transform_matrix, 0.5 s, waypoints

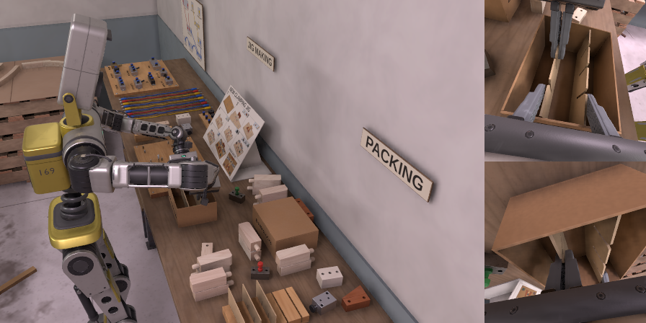R 427 26 72, -6 50 -86, -100 2 8, 3. L 402 118 80, -1 -74 -67, -100 2 0, 63. Base. Camera 110 -1416 1136, 27 81 -53, 95 -32 0
right matrix: -0.058 -0.996 -0.064 0.427 -0.865 0.018 0.502 0.026 -0.499 0.084 -0.862 0.072; gripper: 0.003
left matrix: -0.013 -1.000 -0.015 0.402 -0.671 0.020 -0.741 0.118 0.741 0.000 -0.672 0.080; gripper: 0.063
base: 0.000 0.000 0.000

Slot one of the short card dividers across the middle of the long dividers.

right matrix: -0.056 -0.996 -0.063 0.427 -0.865 0.017 0.502 0.026 -0.499 0.083 -0.863 0.070; gripper: 0.025
left matrix: -0.013 -1.000 -0.015 0.401 -0.671 0.020 -0.741 0.118 0.741 0.000 -0.671 0.080
